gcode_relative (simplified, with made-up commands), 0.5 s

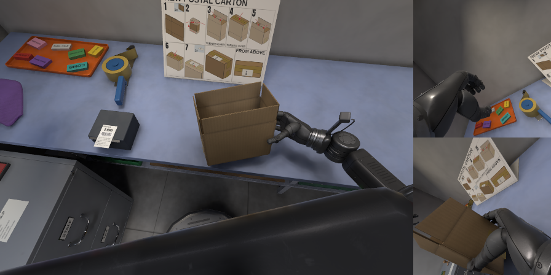R 347 -252 914, 8 100 0, 97 -8 -23, 96, tips 14 -17 120, 22 106 124, 5 104 126, -12 104 122, -28 99 105. L 572 351 1205, 55 -14 -82, -79 21 -57, 44, tips 15 -17 124, 21 -76 125, 4 -76 126, -12 -77 121, -28 -79 109. Base. Head -12 60. Camera 58 -13 1428, 48 -10 -87, -21 -98 0

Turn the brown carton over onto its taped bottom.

T1 G91 G1 X0.3 Y-4.7 Z-18.8 A-0.7 B-10.4 C0.4 S92.1
T1 M100 (thumb) 0.4 -1.1 0.0
T2 G91 G1 X0.6 Y0.4 Z-0.4
